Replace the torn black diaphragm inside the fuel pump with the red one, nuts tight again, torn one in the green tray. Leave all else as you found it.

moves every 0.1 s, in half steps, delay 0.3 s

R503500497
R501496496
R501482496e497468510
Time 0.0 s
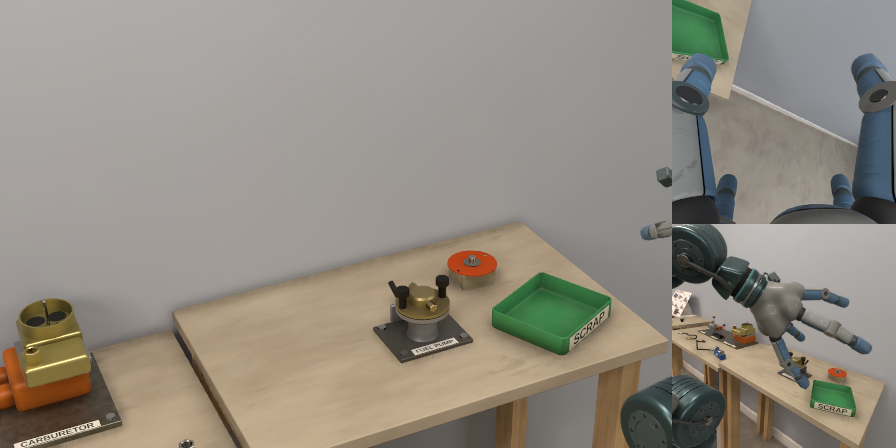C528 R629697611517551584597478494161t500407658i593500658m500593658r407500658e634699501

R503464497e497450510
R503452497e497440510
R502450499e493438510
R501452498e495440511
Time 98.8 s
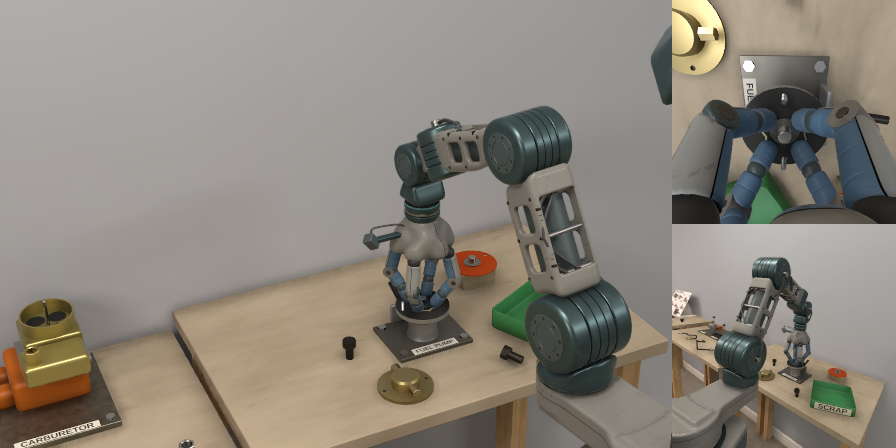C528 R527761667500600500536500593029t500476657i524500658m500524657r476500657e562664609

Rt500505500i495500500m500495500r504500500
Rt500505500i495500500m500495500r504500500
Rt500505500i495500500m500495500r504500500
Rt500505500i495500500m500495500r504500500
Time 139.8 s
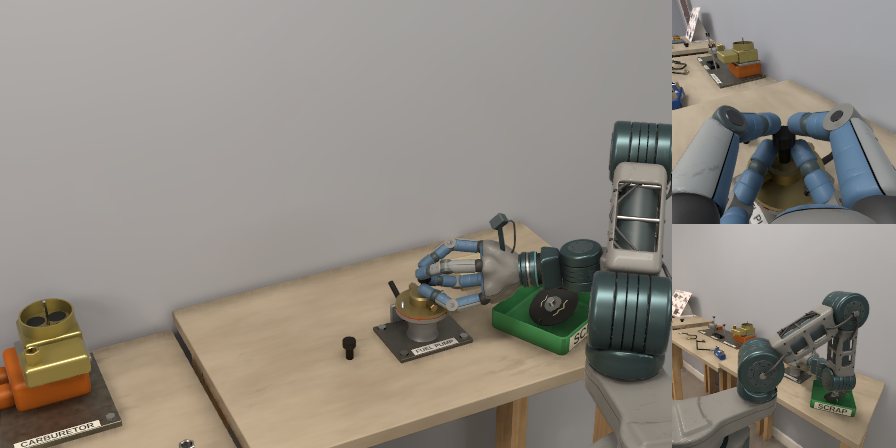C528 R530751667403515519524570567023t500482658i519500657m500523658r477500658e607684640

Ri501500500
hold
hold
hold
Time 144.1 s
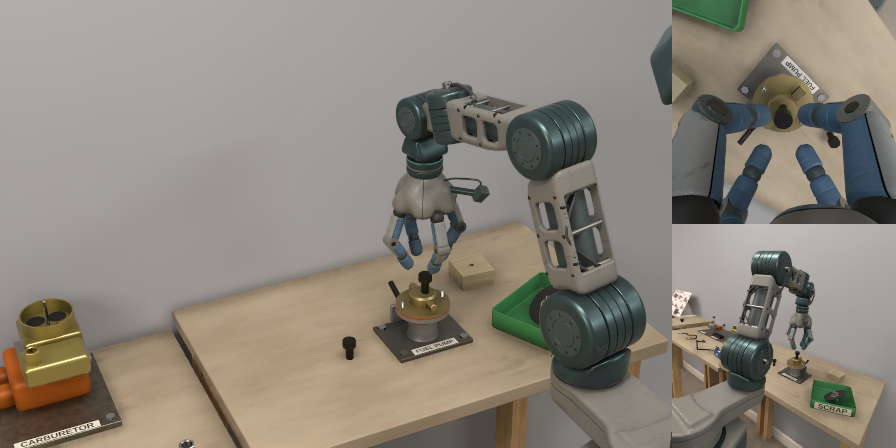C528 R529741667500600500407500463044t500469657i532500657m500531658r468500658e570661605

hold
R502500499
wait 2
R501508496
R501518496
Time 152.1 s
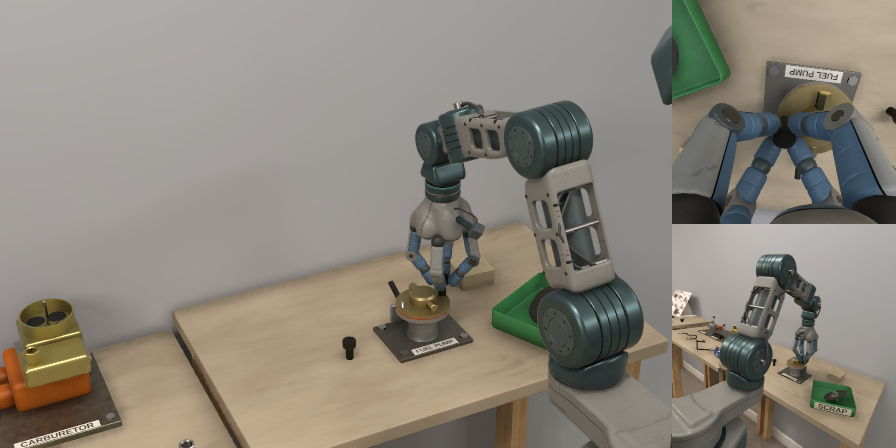C528 R537754671500600500407500535017t500482657i518500657m500517657r483500657e569663609

R501498496500614500500
R501498496500614500500
R501498496500616500500
R501496496500616500500
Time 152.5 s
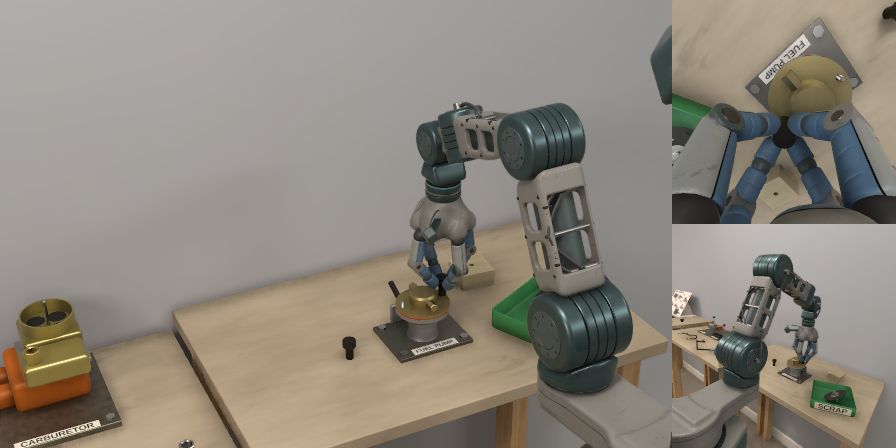C528 R537754671500600500463500593017t500482657i518500657m500517657r483500657e567663608

R501496496500614500500
R501496496500614500500
R501496496500614500500
R501496496500616500500
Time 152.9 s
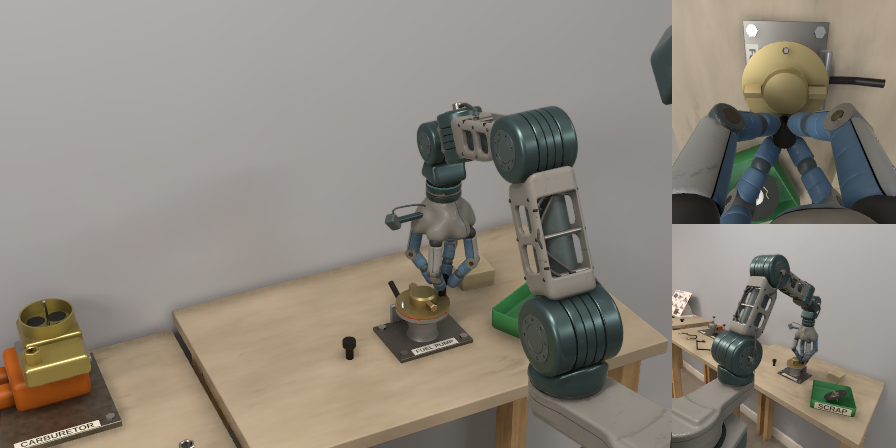C528 R537754671500600500544500590017t500482657i518500657m500517657r483500657e564663606

R501496496502616501500
R499496496502614501500
R499494496500614500500
R499494496500598500500
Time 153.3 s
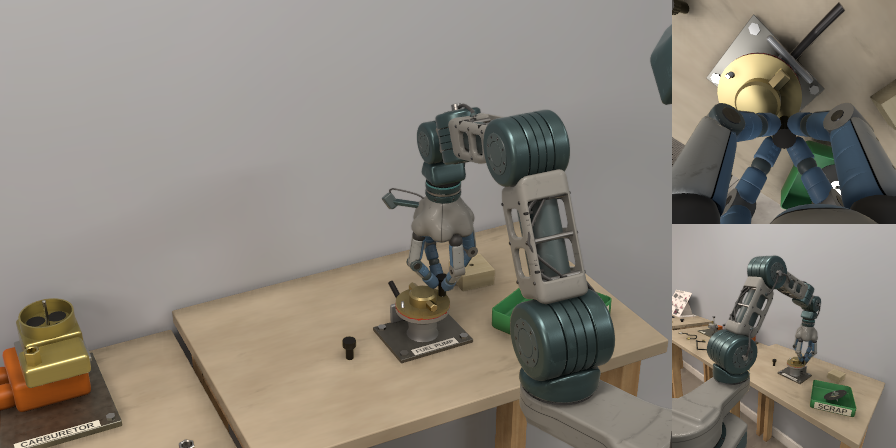C528 R537754671500600499596500528017t500482657i518500657m500517657r483500657e561664605

R501494496500570500500i457500465
R501494496502538501500
R501494496502516501500
hold
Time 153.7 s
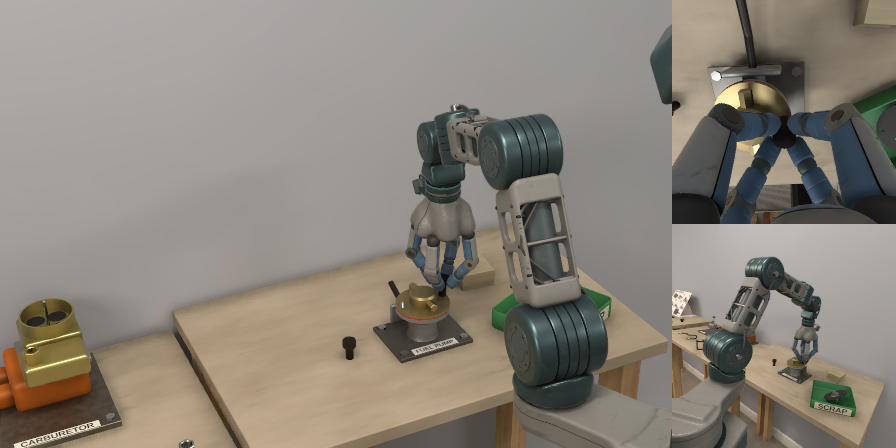C528 R537754671500600499587500451017t500482657i518500657m500517657r483500657e559665604

hold
R501494496500494500500t500523486i466500476m500464474r535500475
R501496496500488500500t500508496i487500493m500486493r513500493
R501496496500474500500t500499500i501500500m500501500r499500500
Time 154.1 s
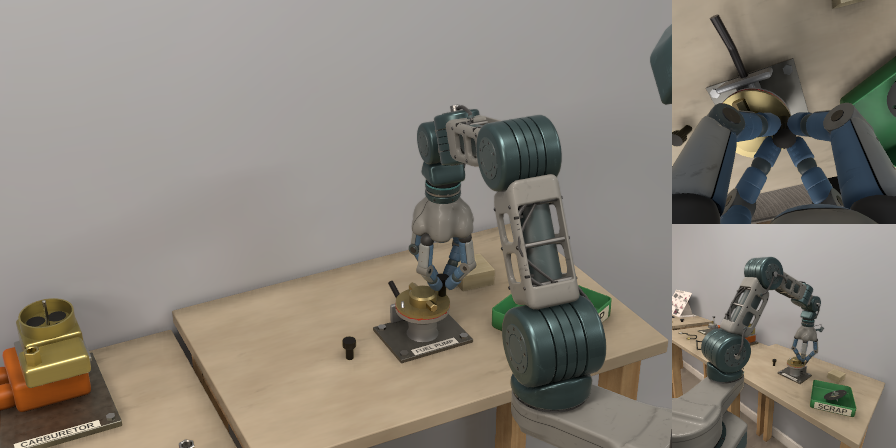C528 R537754671500600500577500436017t500482657i518500657m500517657r483500657e559665603

R501496496502456501500t500497500i503500500m500503500r497500500
R501496498500428500500t500495500i504500500m500505500r495500500
R501498496500402500500t500493500i507500500m500508499r492500499
R503504497499390502500t500495500
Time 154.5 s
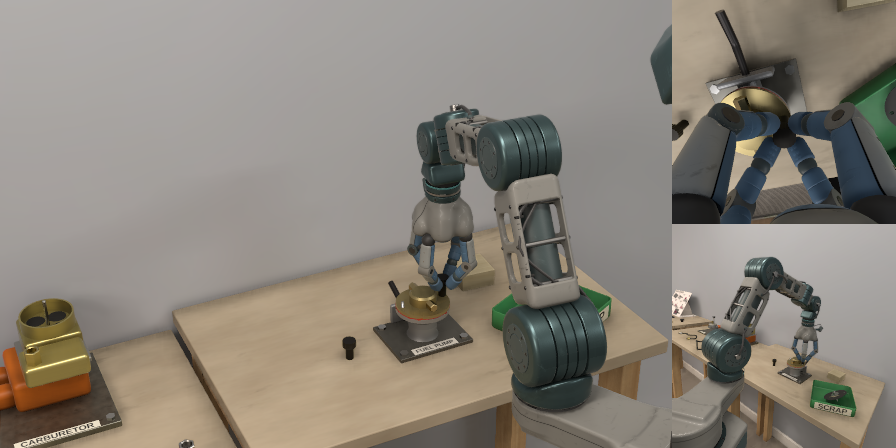C528 R537754671500600500583500444019t500481657i520500657m500519658r482500658e559665604

R503504497499388502500i503500500m500504499r496500500
R503502497500388500500m500501500
R503500497500386500500
R503500497500386500500m500499500
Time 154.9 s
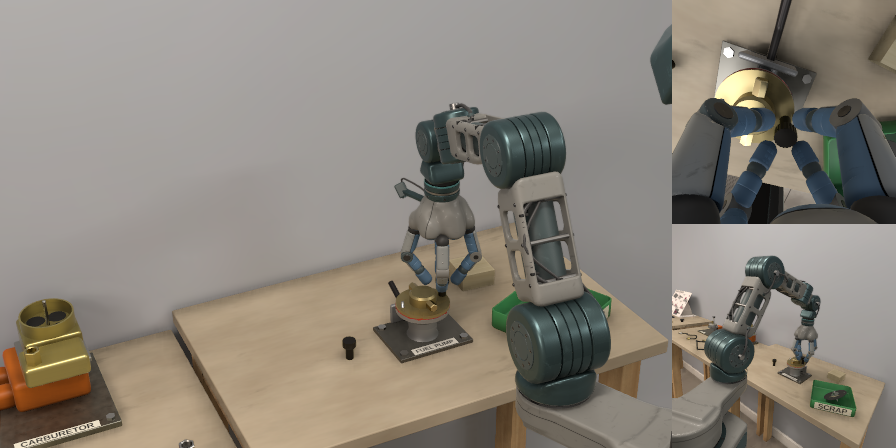C528 R536754671500600500600500504033t500474657i526500657m500526658r475500657e561664604

R503502497500386500500
R501502498500388500500t500500501e509508527
R501502498500388500500
R505500497500386500500
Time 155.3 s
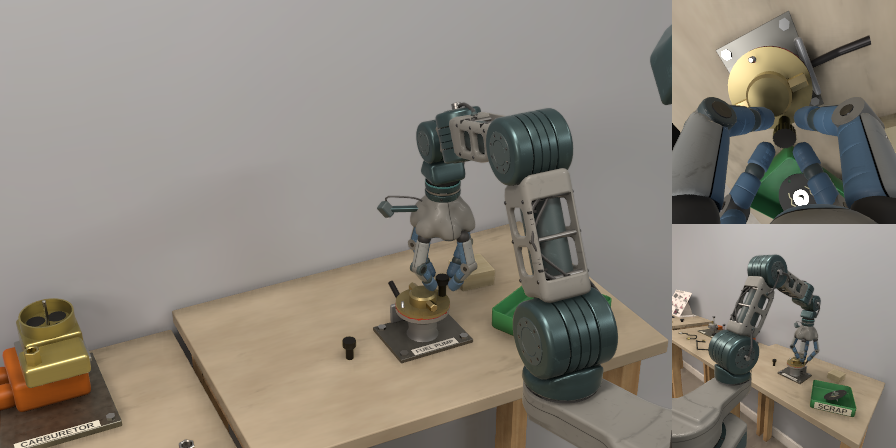C528 R536754671500600500565500576035t500474657i527500657m500527657r473500657e563663605

R503500497500386500500
R501500496500388500500
R501502498500388500500
R501502498500386500500
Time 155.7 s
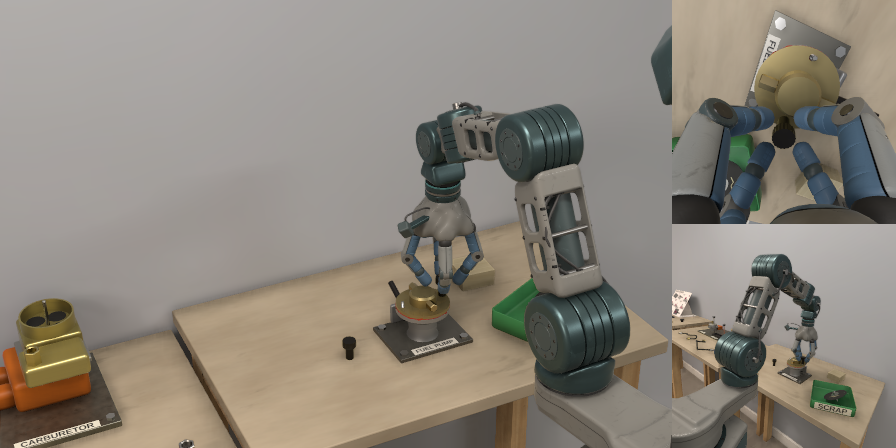C528 R537754671500600500489500599035t500473658i527500657m500527657r473500657e567663607

R501500496500386500500
R503500497500388500500
R503500497500388500500
R501502498500386500500
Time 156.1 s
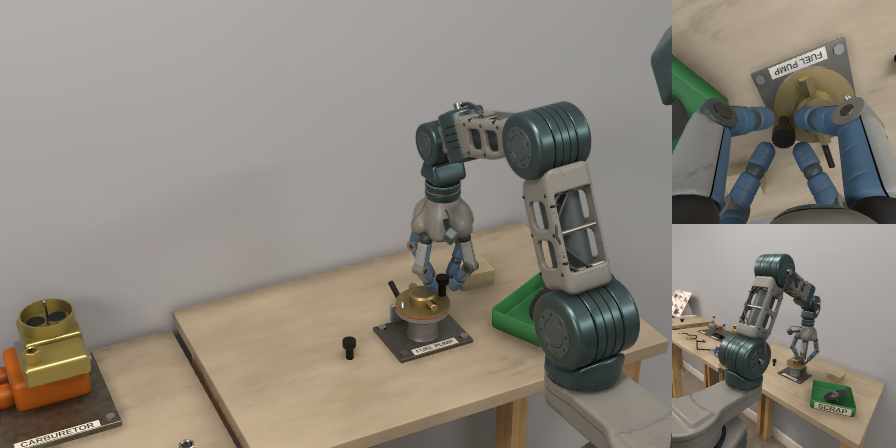C528 R536754671500600500420500559035t500474658i527500657m500527657r473500657e569663609

R501502498500386500500
R501500496500388500500
R503500497500388500500
R503500497500386500500
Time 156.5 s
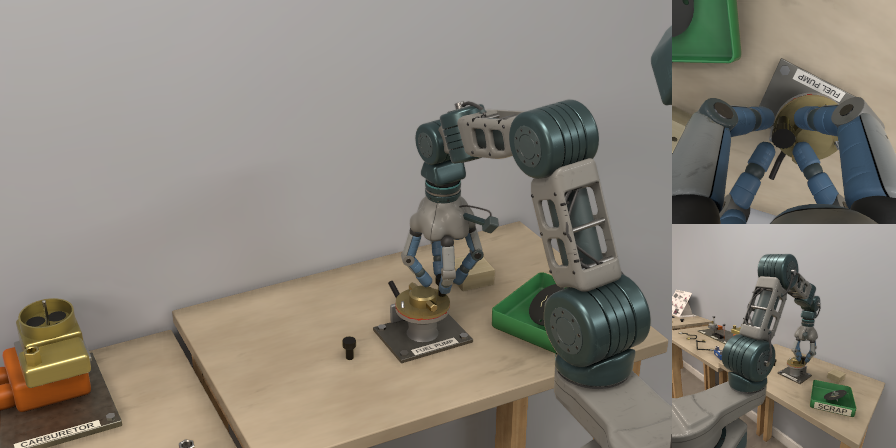C528 R537754671500600500402500482035t500474658i527500657m500527657r473500657e572663610

R501502498500390500500t500506500i496500500m500495500r505500500
R501502496500406500500
R501502496500426500500t500506499i496500500r505500500
R503500497499450502500t500506499i496500500m500495500r505500500
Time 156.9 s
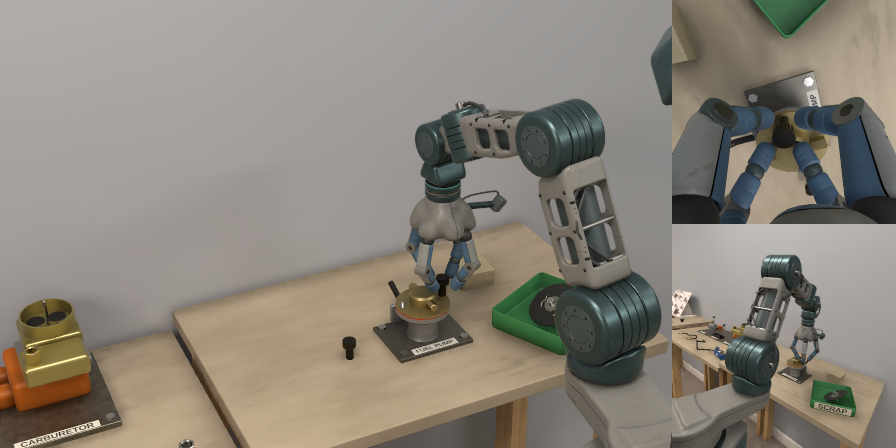C528 R537754671500600500446500416035t500474658i527500657m500527657r473500657e575663612

R503500497499472502500t500506500i496500500m500495500r505500500
R501500496500494500500t500499500i496500500m500495500r505500500
R501500496500514500500t500499500i496500501m500500499r500500499
R501502496500542500500t500499499i498500500m500501499r500500499
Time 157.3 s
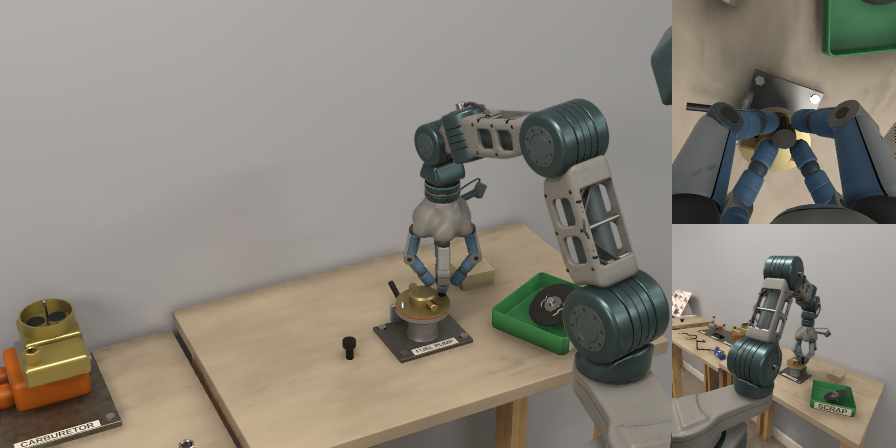C528 R537754671500600500499500400023t500480657i523500657m500522657r479500658e576664613

R501502496502568501500t500515493i483500491m500481490r519500490
R501502496502590501500t500526485i467500477m500464477r536500477
R501500496500606500500t500533478i457500464m500455464r546500463
R501500498500612500500i458500465m500456465r545500464
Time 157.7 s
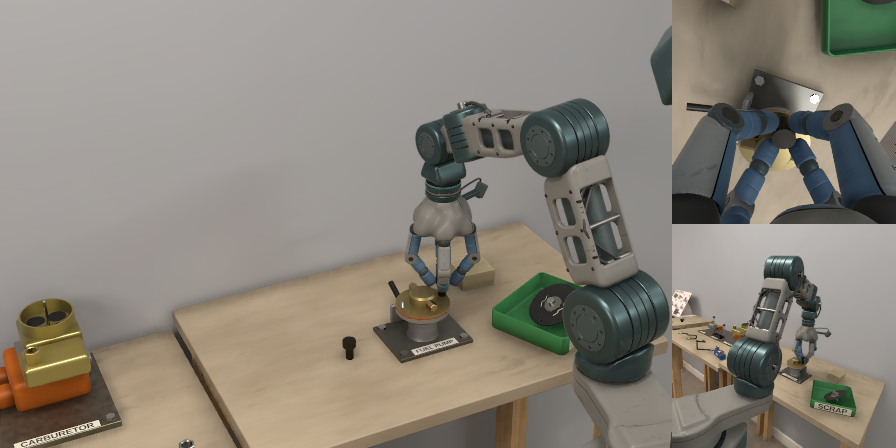C528 R537754671500600499490499401023t500480658i520500658m500521658r479500658e576664613

R501498498500614500500
R501498496500614500500t500531479
R501498498500614500500
R501498498500614500500
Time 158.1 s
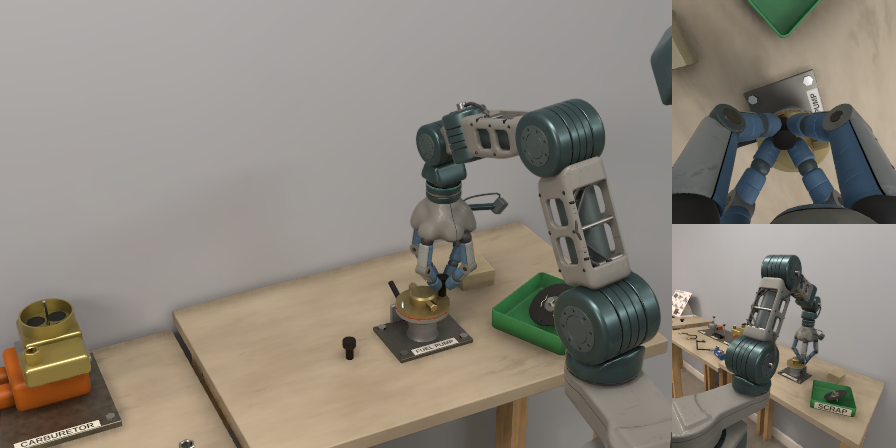C528 R537755671500600500427500432016t500483657i518500657m500518656r482500657e574663611

R501498498500614500500
R501498498500614500500
R501498498500614500500
R501498498500614500500
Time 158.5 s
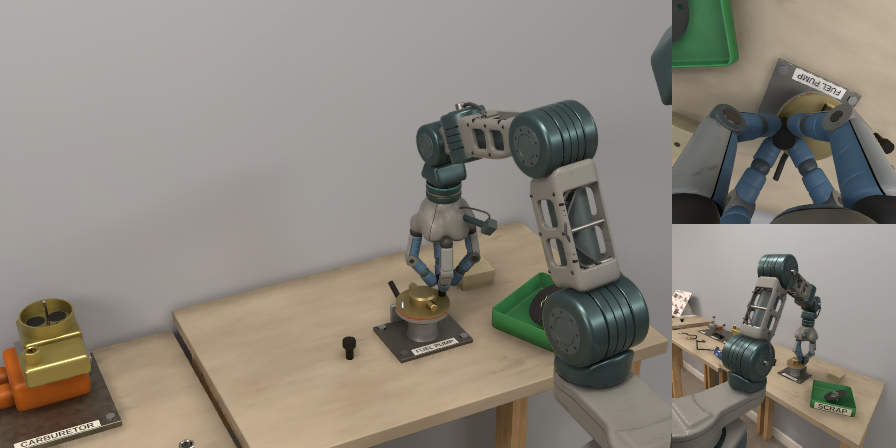C528 R537755671500600500400500508016t500483657i518500657m500518656r482500657e571663610

R501498498500614500500
R501498498500614500500
R501498498500614500500
R501498498500614500500
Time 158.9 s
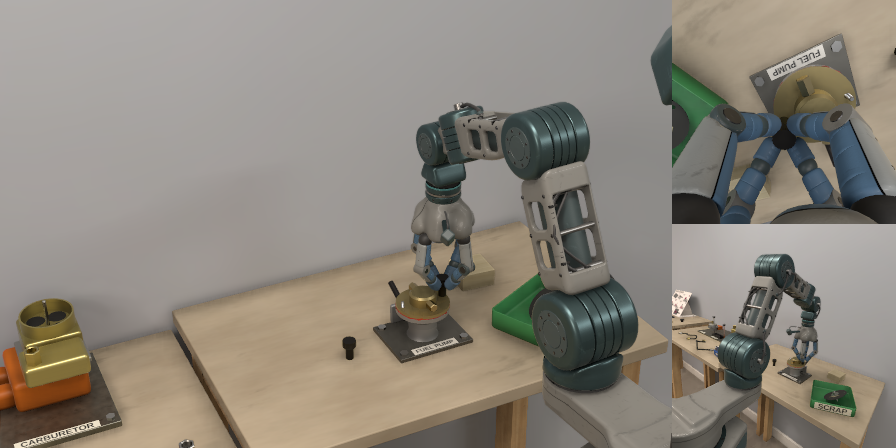C528 R537755671500600500438500578016t500483657i517500657m500518656r482500657e568663608

R501498498500614500500
R501498498500614500500
R501498498502614501500
R501498496502614501500
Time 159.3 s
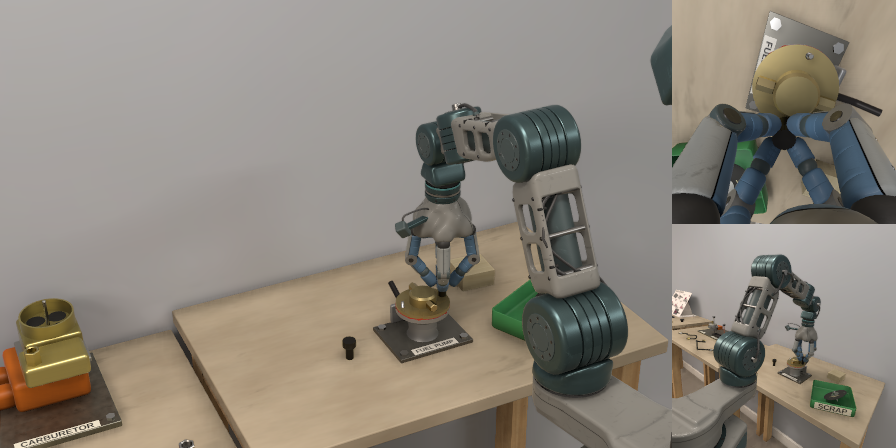C528 R537755671500600500515500599016t500483657i517500657m500518656r482500657e565663607

R501498496500614500500
R501498498500614500500
R501498496500614500500
R501498496502614501500
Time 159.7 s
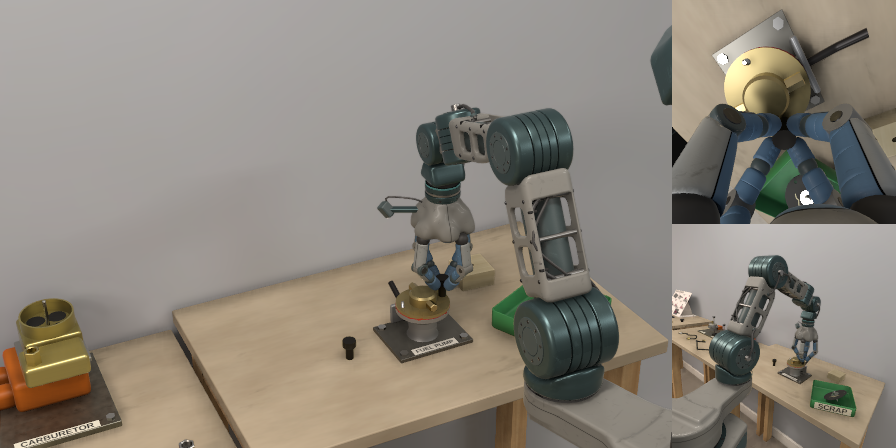C528 R537755671500600500583500556016t500483657i517500657m500518656r482500657e562664606

R501498496502610501500
R501498496500584500500
R501498496500554500500
R501498496500526500500
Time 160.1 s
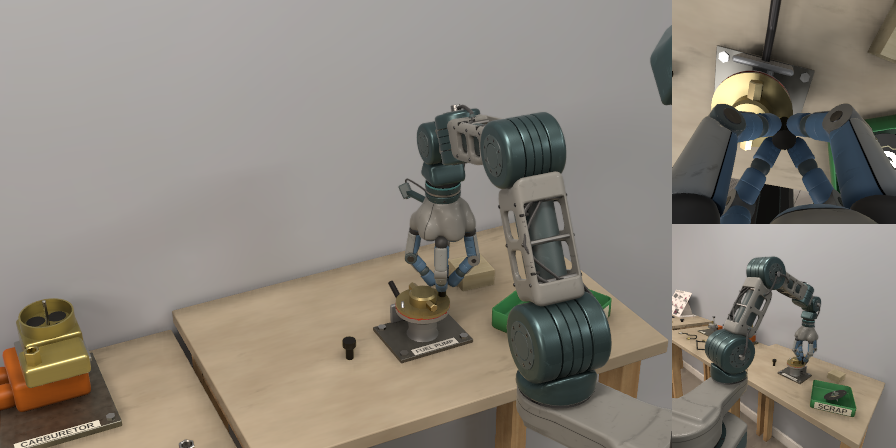C528 R537755671500600500597500477016t500483657i517500657m500518656r482500657e560664605

Rt500529482i461500470m501458468r542500468
Rt500524486i468500477m501465475r536500475
Ri469500478m501465476r535500476
Rt500523487i470500479m501466477r534500477
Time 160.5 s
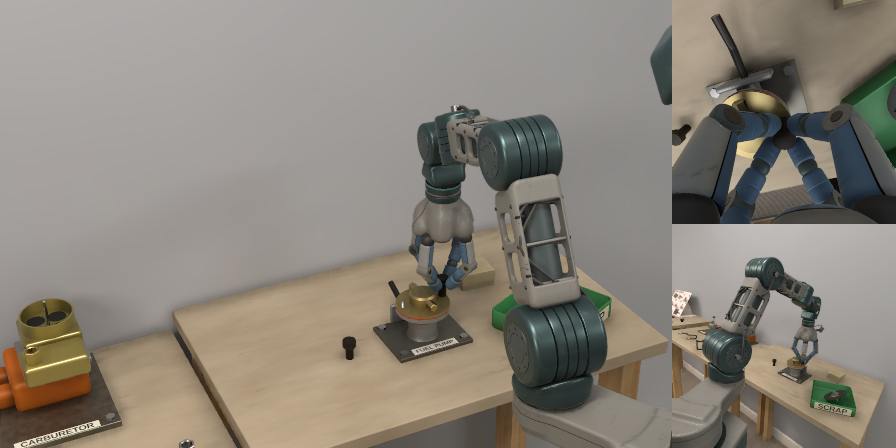C528 R537755671500600500578500437016t500483657i518500657m500518656r482500657e559665604

R501498496500498500500t500512494i483500491m500482490r518500490
R501498496500494500500t500501500i499500500m500499500r501500500
R501500496502482501500t500498500i502500500m500502500r498500500
R501500496502466501500t500496500i504500500m500504500r496500500
R501500496500442500500t500493499i506500499m500506499r494500499
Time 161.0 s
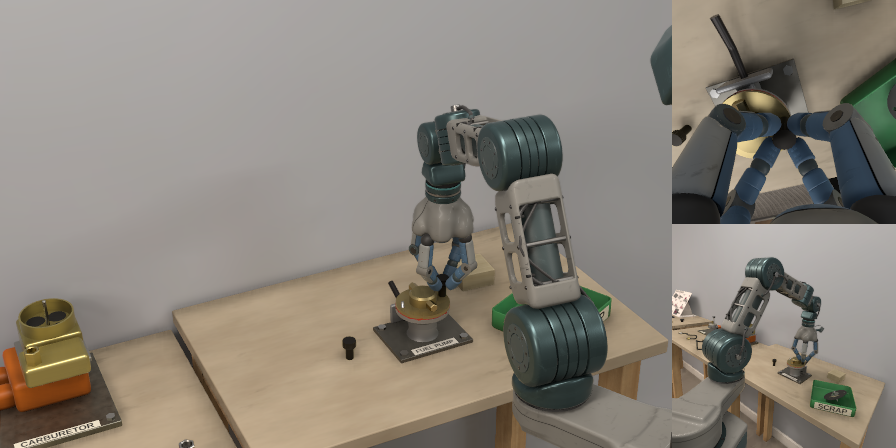C528 R537755671500600499578500437018t500482657i518500657m500519657r482500657e559665604

R503502497500414500500t500493500i507500500m500507500r494500500
R503502497500394500500t500496500i504500500m500504500
R503500497500388500500
R502500499500388500500
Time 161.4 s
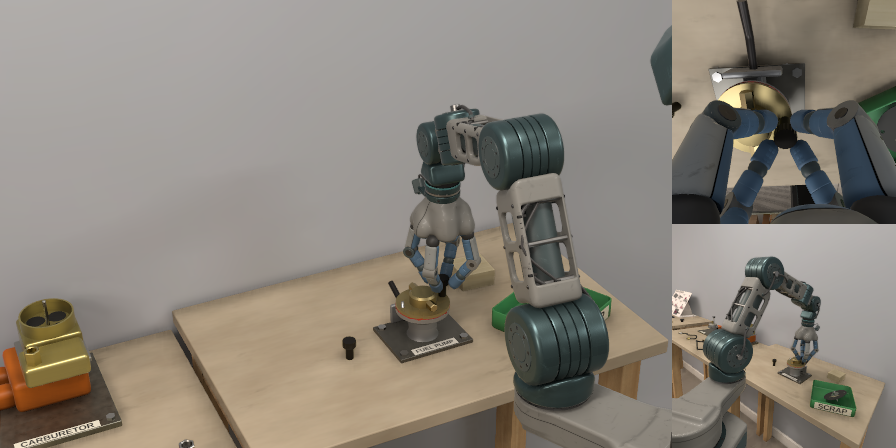C528 R536754671500600500594500465029t500476657i523500657m500524657r477500657e560664604

R502500499500388500500
R503500497500386500500
R501500496500386500500
R501502496500386500500
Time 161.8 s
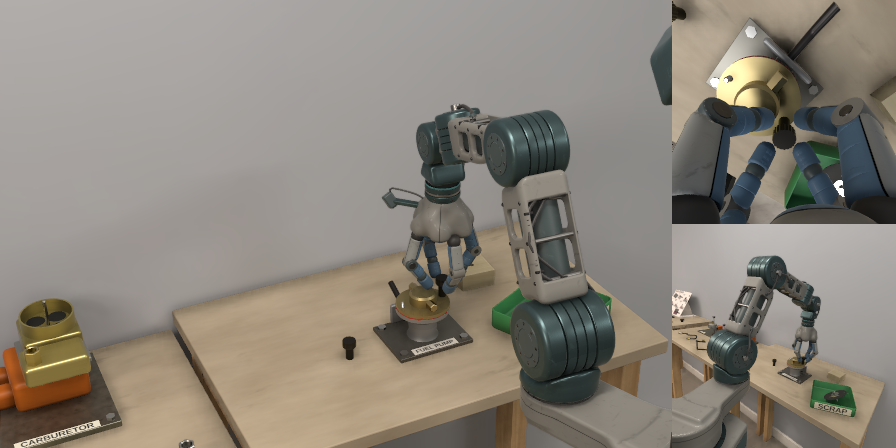C528 R536754671500600500590500544034t500474657i526500657m500527657r474500657e562664605

R502502499500388500500
R502500499500388500500
R501500496500386500500
R501500496500386500500
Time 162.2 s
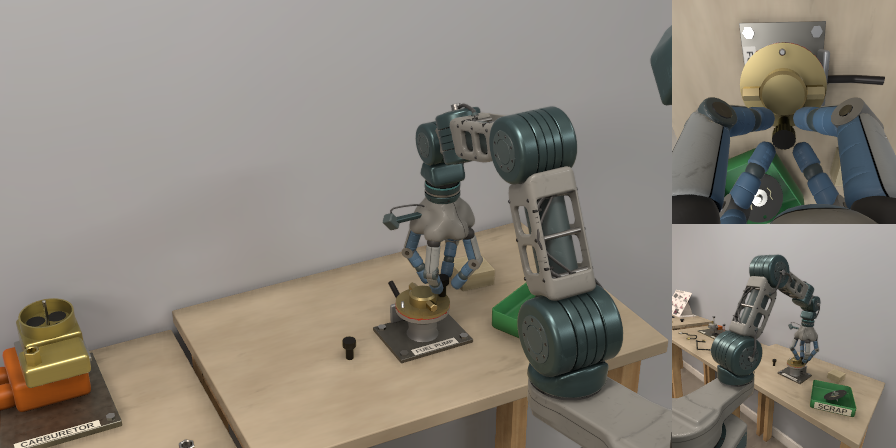C528 R536755671500600500529500596034t500474657i526500657m500527657r474500657e564663606

R502500499500388500500
R502500499500388500500
R501502496500386500500
R501502496500386500500
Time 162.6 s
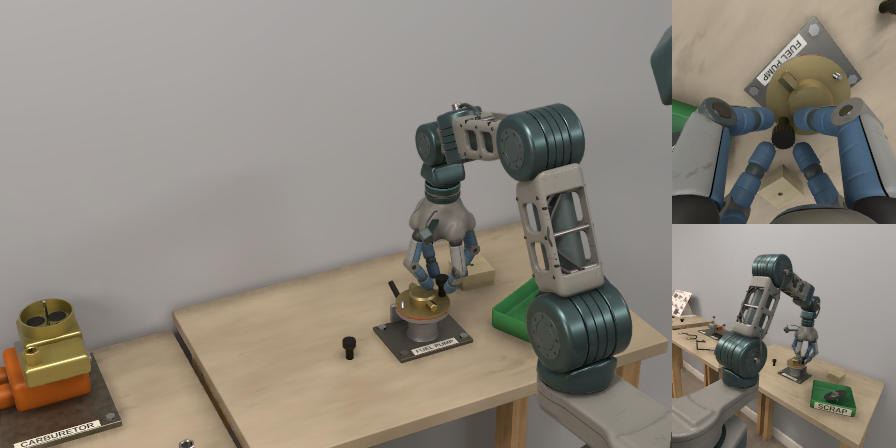C528 R536754671500600500450500587034t500474657i526500657m500527657r474500657e567663607

R501500496500388500500
R503500497500388500500
R501500496500386500500
R501500496500386500500
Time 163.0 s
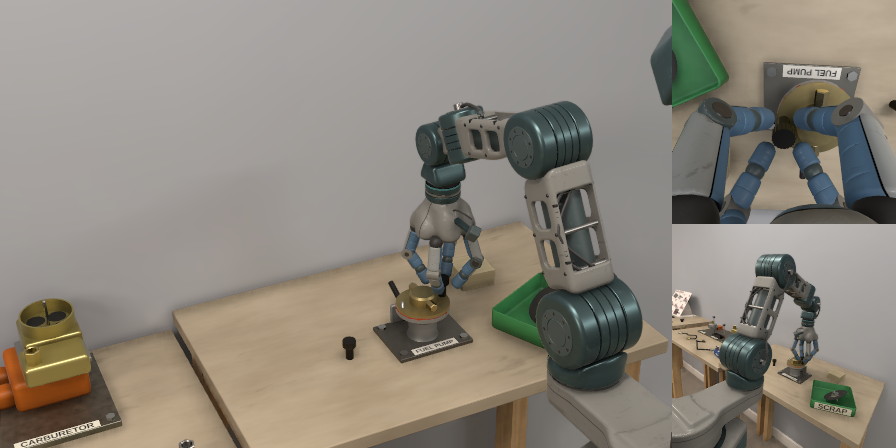C528 R536755671500600500403500522034t500474657i526500657m500527657r474500657e570663609

R501500498500388500500
R502500499500388500500
R503502497500386500500
R501502496500396500500t500504500i496500500m500496500r505500500
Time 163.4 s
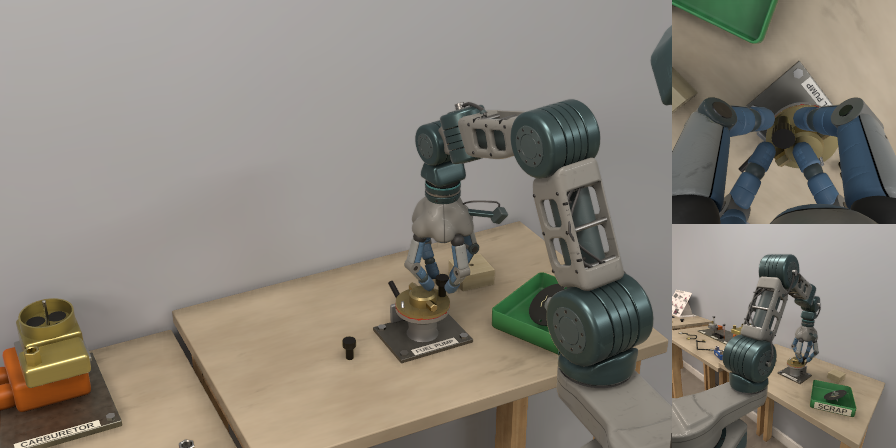C528 R537754671500600500417500444034t500474657i526500657m500527657r474500657e572663610

R501500496500414500500
R501500496500438500500i496500500r505500500
R501500496500462500500t500504500i496500500m500496500r505500500
Rt500504500i496500500m500496500r505500500
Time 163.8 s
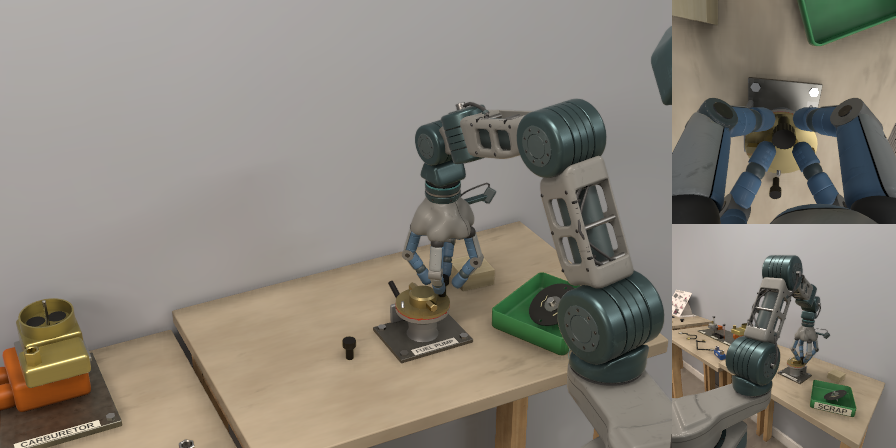C528 R537755671500600500479500402031t500476657i525500657m500525657r476500657e575664612

R501500498501504502500t500504500i496500500m500496500r505500500
R503502497501528502500t500499500i501500500m500496500r500500499
R503502497500554500500t500505498i491500496m500492497r509500496
R501502498500580500500t500517490i474500484m500475485r528500483
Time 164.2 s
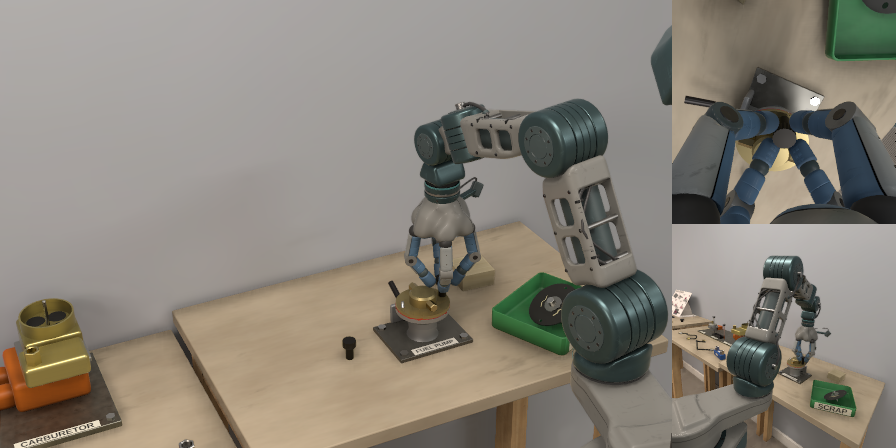C528 R536754671500600500503500400022t500480657i521500657m500521657r481500658e576664612

R501502498500600500500t500528482i460500471m500462471r542500469
R502500499500610500500t500530480i457500466m500458466r544500464
R502498499500614500500t500529481m500459467
R501498496500614500500
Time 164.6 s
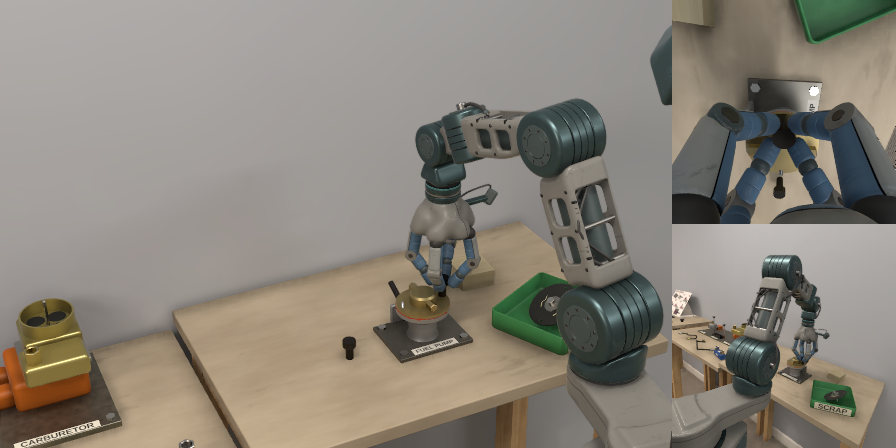C528 R536755671500600500460500409018t500482656i519500656m500518656r482500657e575663612

R501498496500614500500
R501498496501614498500
R501498496501614498500
R501498496500614500500
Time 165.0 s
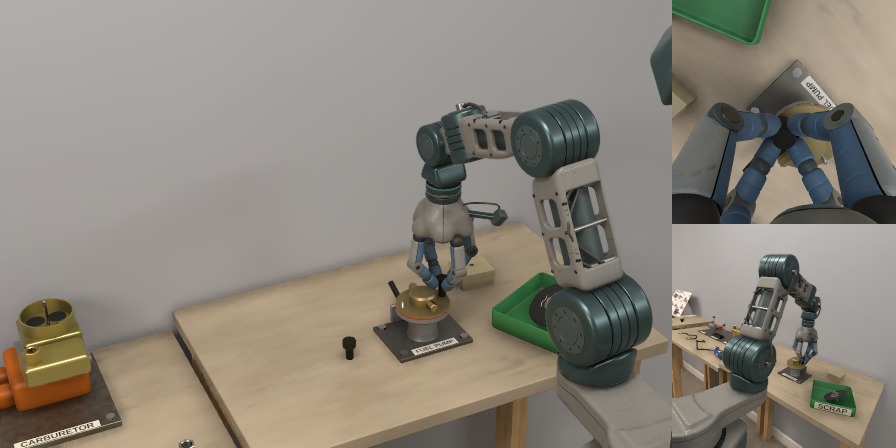C528 R537755671499600500406500467017t500482656i518500656m500517656r483500657e572663610

R501498496500614500500
R501498496500614500500
R501498496500614500500
R501498496500614500500
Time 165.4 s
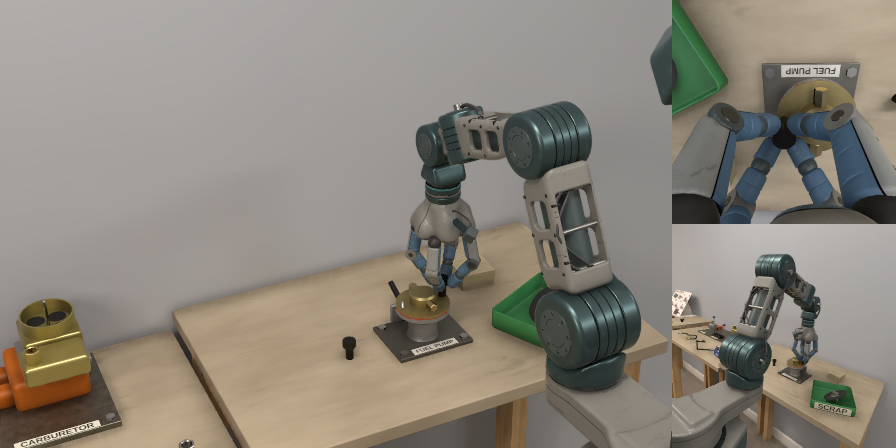C528 R537755671500600500412500547017t500482656i518500656m500517656r483500657e569663609

R501498498500614500500
R501498498500614500500
R501498498500614500500
R501498498502614501500
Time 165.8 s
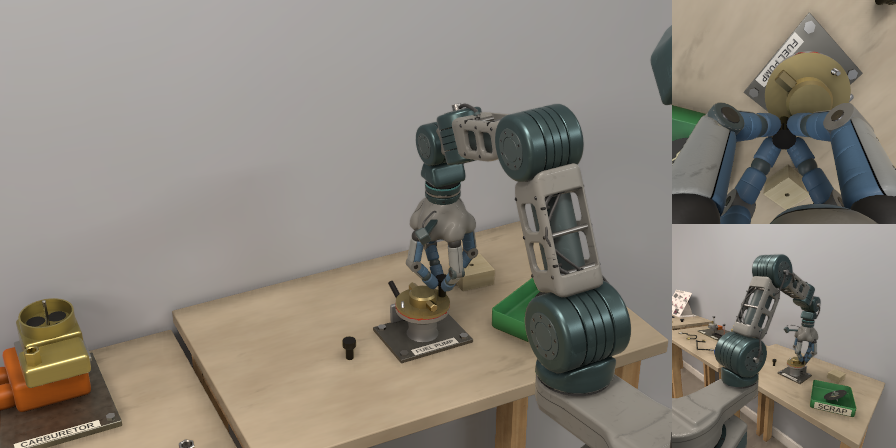C528 R537755671500600500475500597017t500482656i518500656m500517656r483500657e566663608

R501498498502614501500
R501498498502614501500
R501498498500614500500
R501498498500614500500
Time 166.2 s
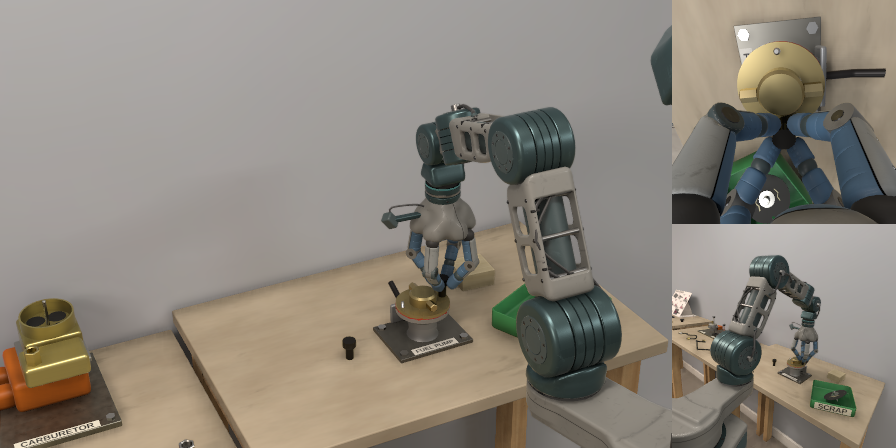C528 R537755671501600500554500584017t500482656i518500656m500517656r483500657e563663606

R501498498502614501500
R501498498502614501500
R501498498502614501500
R501498498500598500500
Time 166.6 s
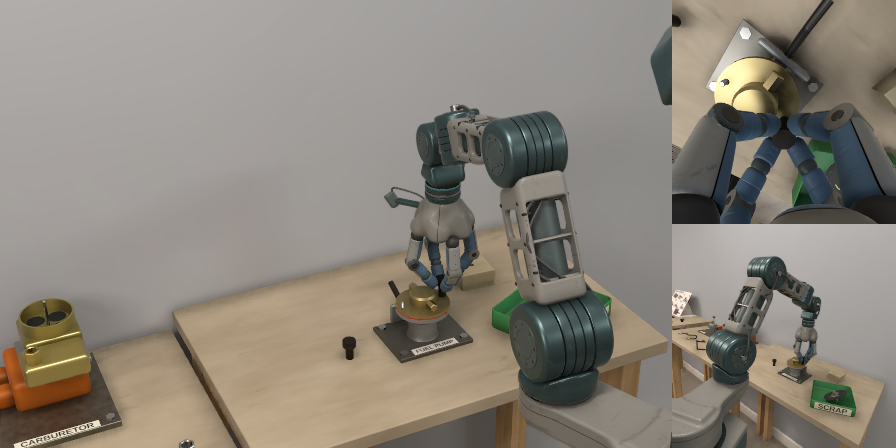C528 R537755671500600499599500517017t500482656i518500656m500517656r483500657e561664605

R501498498500568500500i459499467
R501498498502538501500
R501498498502516501500
hold
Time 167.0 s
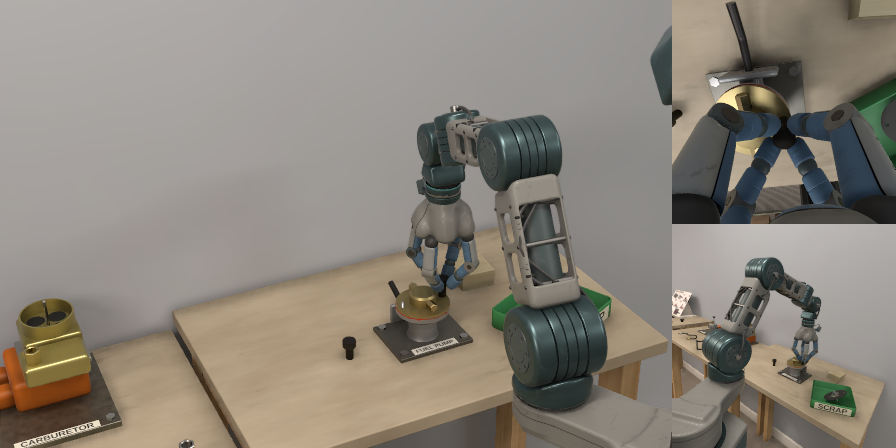C528 R537755671500600499584499446017t500482656i518500656m500517656r483500657e559665604

hold
R501498498500494500500t500522487i467499478m500467477r535499475
R501498498502488501500t500508496i488500494m500488494r513500493
R501498498502474501500t500499500i501500500m500501500r499500500
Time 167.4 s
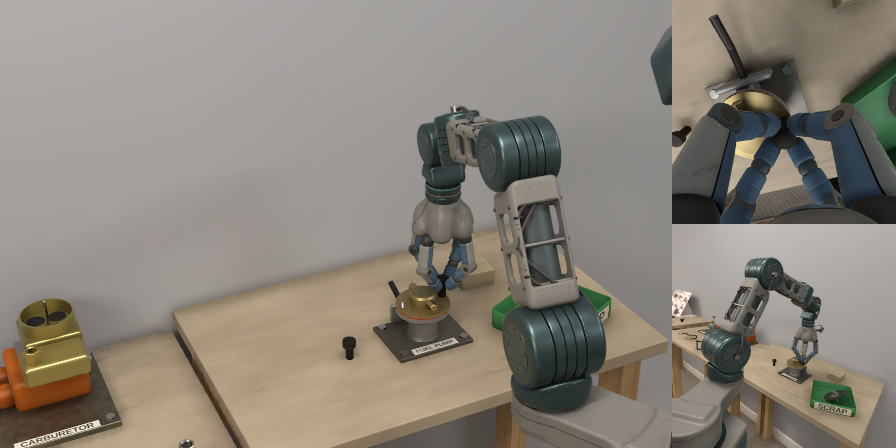C528 R537755671500600500577500436017t500482656i518500656m500517656r483500657e559665604

R501498498500456500500t500497500i503500500m500503500r497500500
R501500498500426500500t500495500i505500500m500505500r495500500
R502500499500400500500
R503500497500388500500t500498500i502500500
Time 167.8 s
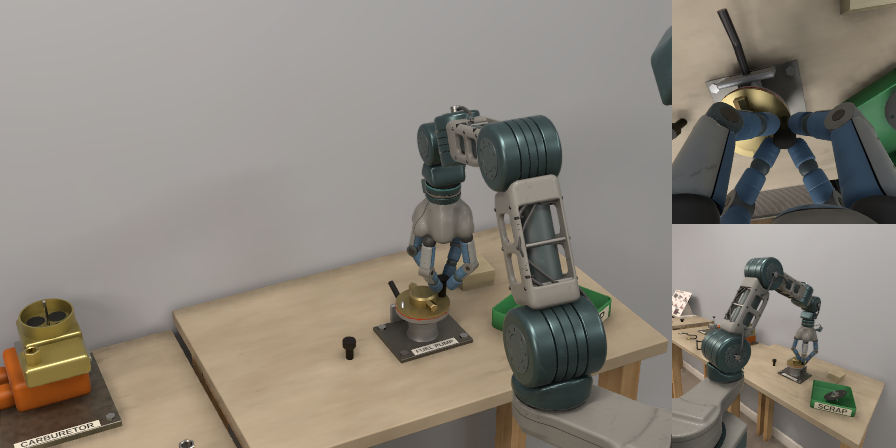C528 R537755671500600500585500447020t500480656i520500657m500520657r481500657e559665604

R503502497500388500500t500499500i502500500m500502500r497500500
R503502497500388500500t500498501m500502500r497500500
R503502497500386500500i502500501e509504526
R503500497500386500500t500498501i502500501m500502501r498500500
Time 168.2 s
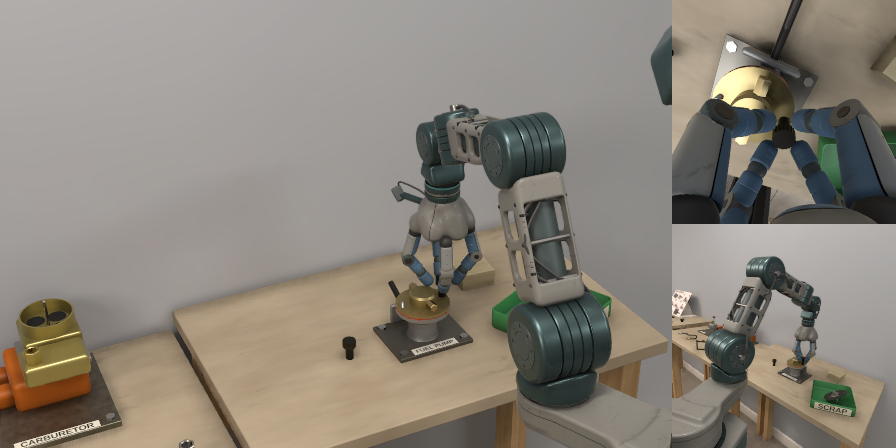C528 R536755671500600500599500515028t500477656i524500657m500524657r477500657e560664605

R503500497499386502500
R501500496498386501500t500499500
R501502496500388500500
R502502499500388500500
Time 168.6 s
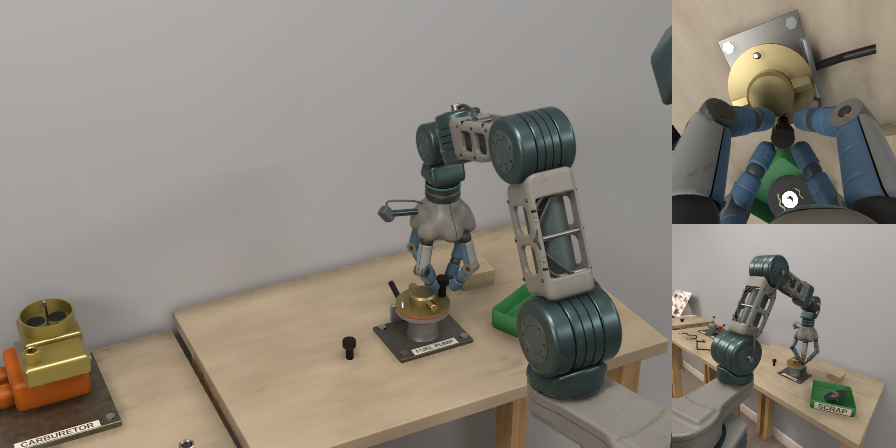C528 R537755671500600500557499582032t500475657i526500657m500526657r474500657e564663606

R501500496500386500500
R501500498500386500500
R501500498500388500500
R503500497500388500500
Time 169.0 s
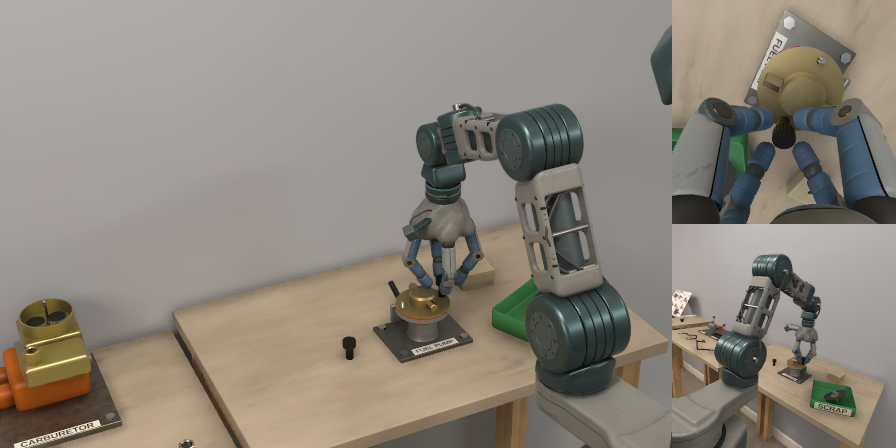C528 R537755671500600500479500598034t500474657i526500657m500526658r473500657e566663608

R503500497500386500500
R501500496500386500500
R501500496500388500500
R501500496500388500500
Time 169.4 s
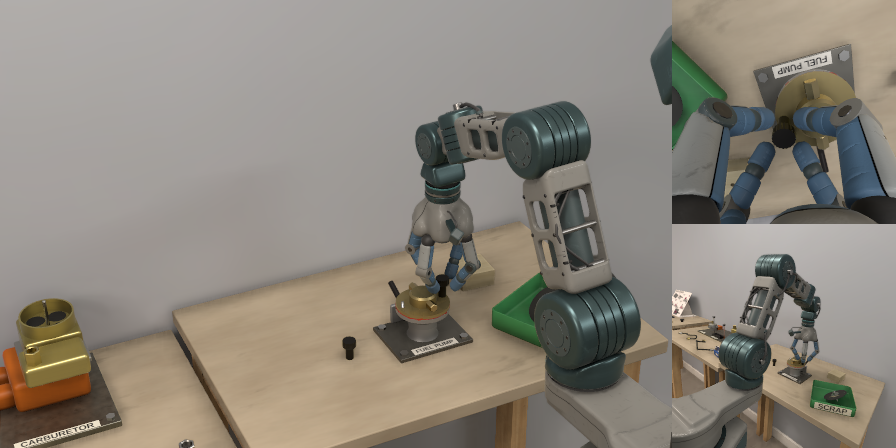C528 R537755671500600500414500551034t500474657i526500657m500526658r473500657e569663609

R501500498500386500500
R501502498500386500500
R503502497499388502500
R503500497499388502500
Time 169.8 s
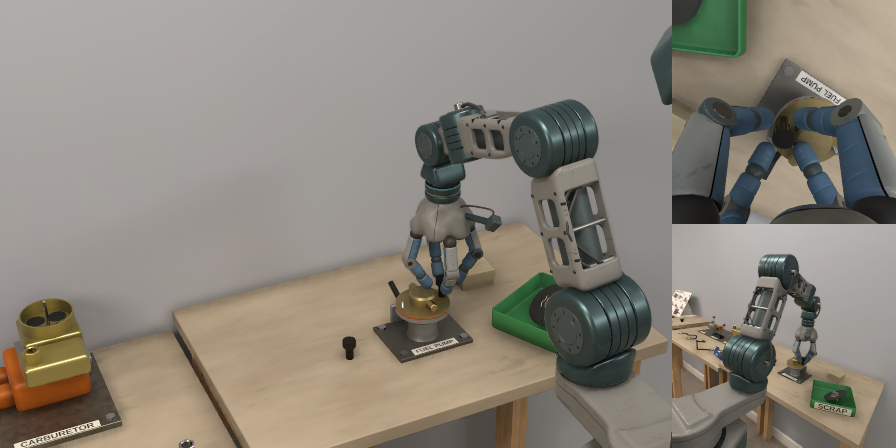C528 R537755671500600500404500472034t500474657i526500657m500526658r473500657e572663610

R503500497500390500500t500504500i495500500m500494500r505500500
R501502496500404500500
R501502496500424500500t500504500i495500500m500494500
R501500496502450501500t500504500i495500500m500494500r505500500
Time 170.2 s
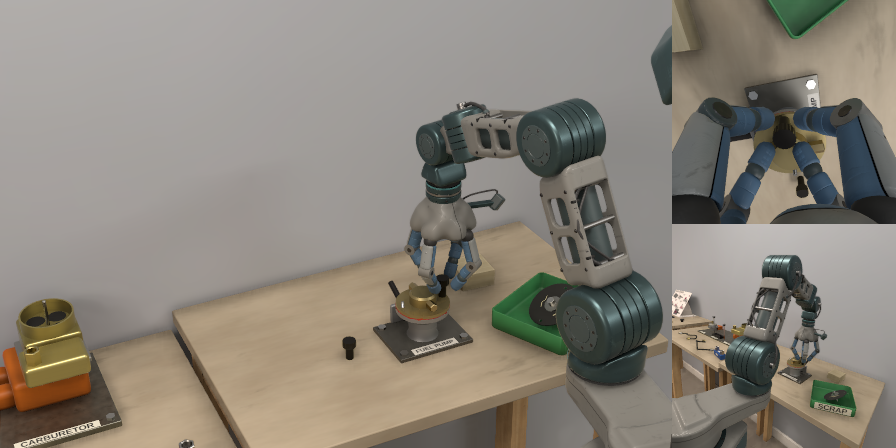C528 R537755671500600500455500411034t500474657i526500658m500526658r474500657e575663612

R501500496502474501500t500504500i495500500m500494500r505500500
R501500498500496500500t500504500i497500500m500499499r505500500
R502500499500516500500t500501500i497500499m500497499r501500500
R502502499500542500500t500512494i480500489m500478488r519500490
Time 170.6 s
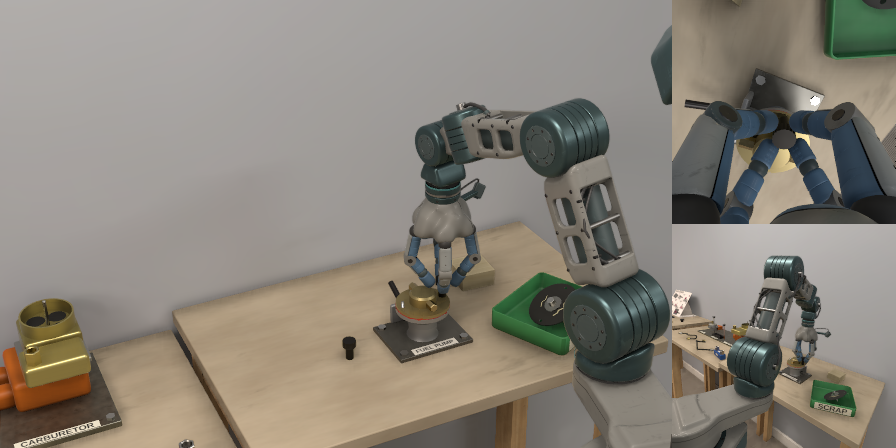C528 R537755671500600500502500400022t500479657i521500658m500520658r479500657e576664613

R501502496500566500500t500523486i463500475m500462474r535500476
R501500498500590500500t500530479i455500463m500453462r544500463
R501500498502606501500m500455462r543500464
R501498498502612501500t500528481
